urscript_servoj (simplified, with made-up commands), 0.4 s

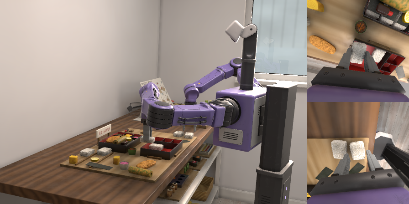R joints 135 40 45 123 92 75 109, 410 -157 65, 0 -1 -100, -92 -40 0, 51. L joints 96 71 93 125 -44 -118 -64, 412 259 104, 0 1 -100, 38 -92 -1, 40. Torso joints 667. Base. Camera -484 1596 542, 54 -83 -17, -83 -55 4
right: servoj([2.3558, 0.6974, 0.7815, 2.1479, 1.6079, 1.3099, 1.9070])
right: rq_move(117)
left: servoj([1.6731, 1.2364, 1.6169, 2.1732, -0.7707, -2.0620, -1.1091])
left: rq_move(146)
set_torso([0.667])
set_base([0.000, 0.000, 0.0000])

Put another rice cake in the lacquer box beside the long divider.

right: servoj([2.2925, 0.6626, 0.7777, 2.1498, 1.5764, 1.2457, 2.0247])
left: servoj([1.5767, 1.2177, 1.5853, 2.2215, -0.9319, -1.9372, -1.2744])
left: rq_move(148)
set_base([0.000, 0.000, -0.0002])
